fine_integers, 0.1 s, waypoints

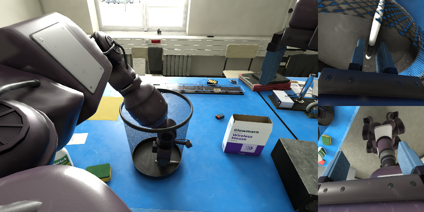R 451 84 528, 0 0 -100, 0 -100 0, 94. L 495 417 24, -7 7 -100, -71 -71 0, 25. Camera 160 66 639, 55 61 -57, 74 -67 0
45098,8442,52771,31406,32,16,9400,49498,41710,2381,-28676,11880,1373,2505

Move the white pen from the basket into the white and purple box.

45081,8467,52740,31418,23,-17,9400,49526,41749,1496,-28689,11861,1355,2505
